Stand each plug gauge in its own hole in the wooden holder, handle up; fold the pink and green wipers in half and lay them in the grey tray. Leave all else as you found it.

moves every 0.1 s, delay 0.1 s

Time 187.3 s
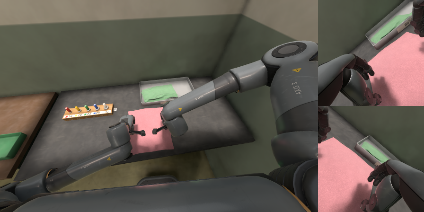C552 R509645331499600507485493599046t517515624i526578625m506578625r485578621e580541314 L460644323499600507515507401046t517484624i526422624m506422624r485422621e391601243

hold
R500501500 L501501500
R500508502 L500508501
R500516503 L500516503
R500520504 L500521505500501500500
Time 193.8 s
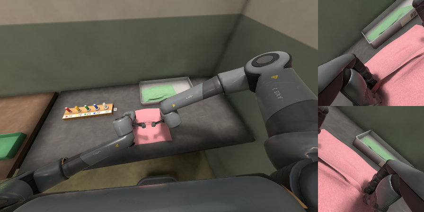C552 R507657345499600507486493599000t517530623i523545623m506545624r487547621e575548316 L458657338499600506515507401012t517481624i524452624m506453624r487452621e395604251

Rt501514496 L500500500t501483496i499507497
Li499507498m500503499
Lt501489498
R500498500 L500498500
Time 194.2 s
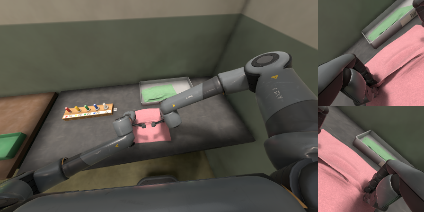C552 R507657345499600507486493599000t517530623i523546623m506546624r487547621e575548316 L458657338499600507515507401000t517470622i523454623m506454624r487452621e395604251

R500492500 L500492500t501488497
R500486500 L500487500i499507497
R500483500 L500483500t501488497
R500483500 L500482500
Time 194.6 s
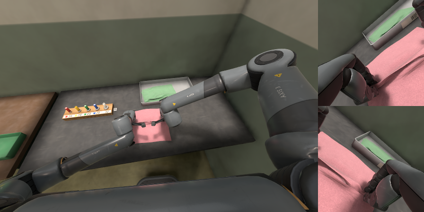C552 R507654345499600507486493599000t517530623i523546624m506546624r487547621e576546316 L458654338499600507515507401000t517469623i523454623m506453625r487452621e395603251

R500485499 L500484500e496494504
R500488500 L500488500
R500494500 L500494500
hold
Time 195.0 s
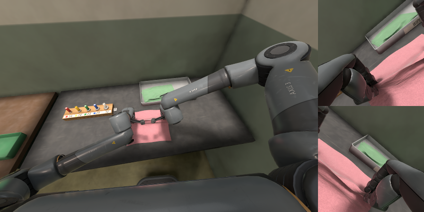C552 R507648345499600507486493599000t517530623i523546624m506546624r487547621e577541315 L458647338499600507515507401000t517469623i523453624m506453625r487452621e393601252

hold
R500490502 L499490502
R500479505501500500500 L499479504501500500500
R499466507503500501500 L499466507502500500500
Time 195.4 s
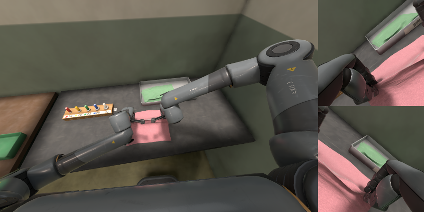C552 R507646345499600507486493599000t517530623i523546624m506546624r487547621e578540315 L458645339499600507515507401000t517469623i523453624m506453625r487452621e393601253

R499457509503500501500 L499457509503500501500
R500452513503500500500 L499452513503500501500e498489520
R501453518503499500500 L501452518503500501500e500488525
R503458527504500500500 L504458528504500501500e506491529
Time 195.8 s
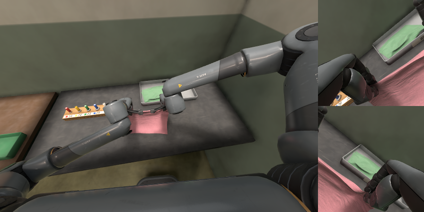C552 R507628350498599511486489598000t517531623i523546624m506545624r487547621e582529311 L458627343498599511515511402000t517469623i523453624m506453625r487452621e392598258

R507466536505500501500 L508466536505500501500e512493532
R510477544506500501500 L511476543506500501500e516494533
R512485548506500501500 L513485548507500501500e519495532
R513490550506500501500 L514490550507500501500e521495531
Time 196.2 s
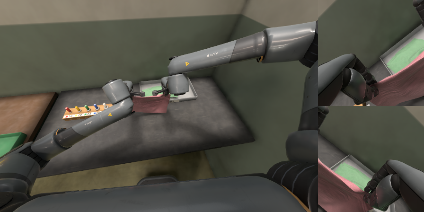C552 R509613366497598519486481597000t517531623i523546624m506545624r487547621e586522307 L461612358497598518514518403000t517469623i523453624m506453625r487452621e397594272

R513493550506500501500 L514493550507500501500e523494529
R513496550506500501500 L514496550507500501500e524493527
R514498550507500501500 L514498549507500501500e525492525
R513501550507500501500 L514502550507500501500e527493523
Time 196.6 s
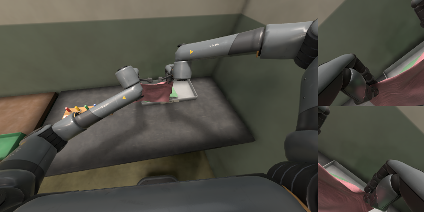C552 R515609388496596527486473595000t517531623i523546624m506545624r487547621e585524308 L467608381495596527514527405000t517469623i523453624m506453625r487452621e407591286

R513505550506500501500 L514506550506500500500e529492522
R512510550506500502500 L514510550506500500500e531492521
R512514549506500502500 L514514549506500501500e534491519
R512516547505500501500 L513517547506500501500
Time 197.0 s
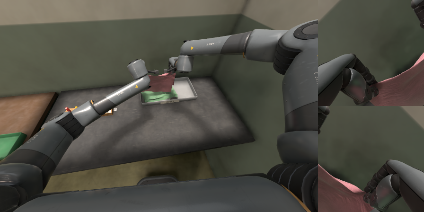C552 R521611410495593536486464592000t517531623i523546624m506545624r487547621e579531313 L473610403494594535514535408000t517469623i523453624m506453625r487452621e420587296

R511517544505500501500 L512517544506500501500
R509520531505500501500 L510519530505501500500
R507522515 L507521513504501500500
R504522499502500500500 L504523498
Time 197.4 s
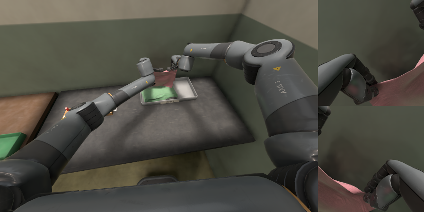C552 R526618428494590542486457589000t517531623i523546624m506545624r487547621e569543317 L478617421493591541514542410000t517469623i523453624m506453625r487452621e437583302

R502521488501500500500 L503524487
R502521483499500500500 L502524482499500499500
R502523481496500499500 L502524481496500499500
R503525480493500499500 L503525479493500499500
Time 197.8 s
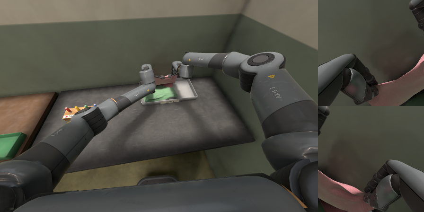C552 R528628425493590542486457589000t517531623i523546624m506545624r487547621e572549317 L480627418494590542514543411000t517469623i523453624m506453625r487452621e438588300

R503527478492500499500 L504526478492500499500e494509493
R504527476491500498500 L503527477491500499500e494508493
R504527476490500498500 L503527477491500499500e496509493
R503524479491500499500 L503524478491500498500
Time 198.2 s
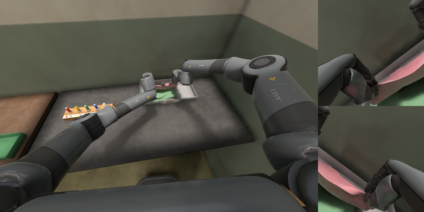C552 R530641414496595530485470594000t517531623i523546624m506545624r487547621e574550316 L481641407495595530514530406000t517469623i523453624m506453625r487452621e435593295

R503522480492500499500 L503521480491500498500
R503517482494500499500 L502517484494500499500
R502513484496500499500 L503514485496500500500
R502511486497500500500 L502510486
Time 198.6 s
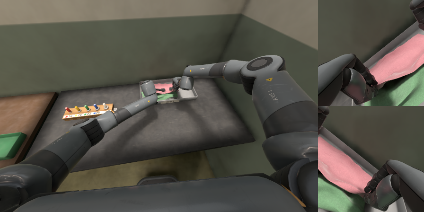C552 R531649406497598521485479597000t517531623i523546624m506545624r487547621e574551316 L483649399497598520515520403000t517469623i523453624m506453625r487452621e434596293

R502508488498500500500t501513497 L502508488498500500500
R502504492t501508498i500501500m500505500r499506501 L501505492t501493498i500499500m500497499r499494501
R500501496t500498500i501515502m500516501r499515501 L501501496t500503500i501487503m500484501r499485501
R500500497t500490501i502523502m500526501r498523500 L500499497t500510501i502477502m500475500r498475502
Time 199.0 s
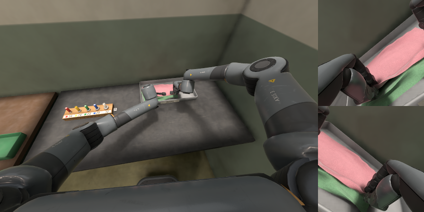C552 R532653401497598518485482597000t517531623i523547624m506546624r487548621e576552315 L483653394497598517515518403000t517469623i523453624m506453625r487451621e433598291

R500499497t499487501i502522501r498517499 L500499497t499512501i502476500r499484499
R501498497t499490501m500514500r499509499 L500499497m500487500
R501497498t500496500i501507499r499506499 L501498497t500504500m500495500r500495498
Rt500499500
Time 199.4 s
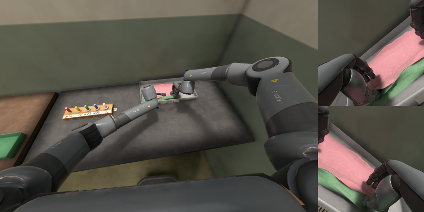C552 R532653400497598518485482597033t517521624i526570625m506571625r485569621e577551315 L483652393497598517515518403033t517478624i526429625m506429625r485431621e432599290

Rr500503500 L500499500
hold
hold
R500491498t500498500i500502500m500502500r500503500 L500491499t500502500i500498500m500497500r500498500
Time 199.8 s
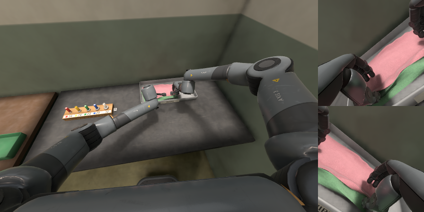C552 R532652400497598518485482597036t517520624i526573625m506573625r485573621e578551315 L484652392497598517515518403037t517480624i526427624m506427625r485427621e432599290

R500481497t500495500i500505500m500505500r500505500 L500481498t500505500i500495500m500495500r500495500
R501472496e506477498 L500472496
R504467494t500498500i500502500m500502500r500501500 L498467493t500502500i500498500m500499500r500498500e487493503
R509466489499500500500t500494500i500505500m500505500r500505500 L495466487499500500500t500506500i500495500m500495500r500495500
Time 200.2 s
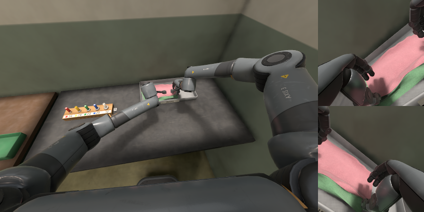C552 R532645399497598518485482597044t517517624i526577625m506577625r485577621e580545314 L484645391497598517515518403044t517483624i526423624m506423625r485423621e429598290

R514470482498500500500t500489500i501510500m500510500r499511500 L491469479498500500500t500511500i501490500m500490500r499490500
R522475475497500499500t500484500i501515500m500515500r499515500 L486475470497500499500t500516500i501485500m500484500r499485500
R529479470497500499500t500482500i502517500m500518500r499516500 L482480463497500499500t500518500i501484501m500482500r498482500
R531482467497500500500t501485500i501514501m500518500r499514500 L480483459497500500500t500515500i501486501m500482500r498483500
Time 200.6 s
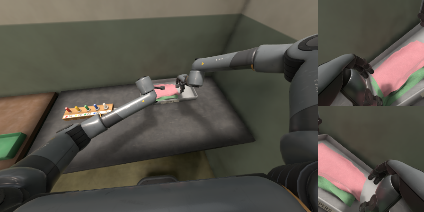C552 R538632391498599516485484598063t517507624i527586625m506586625r484587621e589533308 L480631382498599515515515402064t517493624i527413625m506413625r484413621e420598287

R531484467496500500500t500486498i501511500m500515500r499513500 L480484459496500500500t500514498i501489500m500485500r499485500e472502480
R529485470496499499500r499508500 L481485462496500500500i501492498m500491499e475499481
R525487473497499499500i501505499r499506500 L483487467497500500500e479500482
R519491480498500500500 L487491475497499500500e486500486
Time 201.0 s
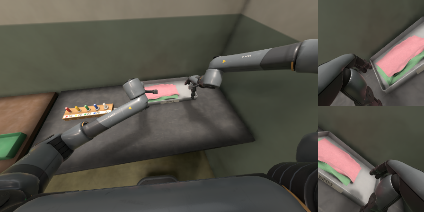C552 R552624377498599511485489598096t517489623i529602625m506606625r482603621e602525295 L471624365498599511515511402096t517511622i529398625m506394625r482394621e408599278

R513495487498500500500r500502500 L492495484e492500492
R506498494 L496497493
R502500499 L499500498499500500500
hold
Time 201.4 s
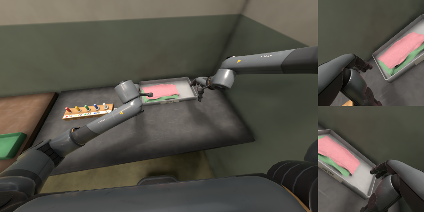C552 R558621371498600509485491598096t516487622i529606623m506607625r482607621e607522288 L467621357498600509515509402096t517513622i529398625m506393624r482393621e403599274

hold
hold
hold
hold
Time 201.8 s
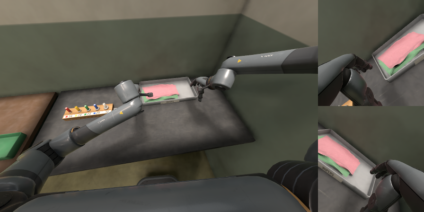C552 R558621371499600509485491598096t516487622i529606623m506607625r482607621e608522288 L468621357498600509515509402096t517513622i529398625m506393624r482393621e403599274

hold
hold
hold
hold
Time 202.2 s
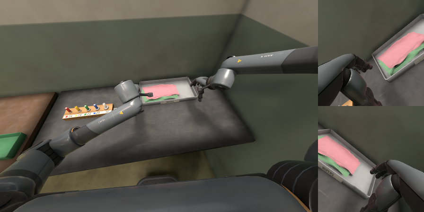C552 R558621371499600509485491598096t516487622i529606623m506607625r482607621e607522288 L468621357498600508515509402096t517513622i529398625m506393624r482393621e403599274

hold
hold
hold
hold
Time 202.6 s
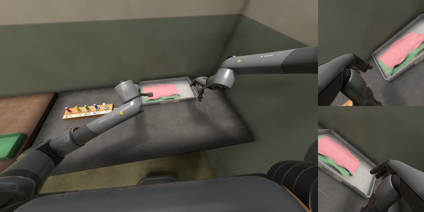C552 R558621371499600509485491598096t516487622i529606623m506607625r482607621e607522288 L468621357498600509515509402096t517513622i529398625m506393624r482393621e403599274

done
